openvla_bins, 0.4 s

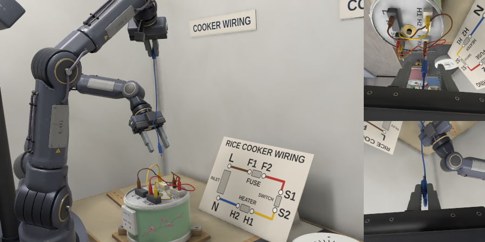R -90 -218 1227, 11 57 82, -99 4 10, 10. L -78 85 1308, 42 84 -34, 82 -19 54, 50. Base. Camera 606, -7 -98 -17

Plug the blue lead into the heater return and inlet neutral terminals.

128 128 128 128 128 128 1 129 128 127 128 128 128 0 128 128 128
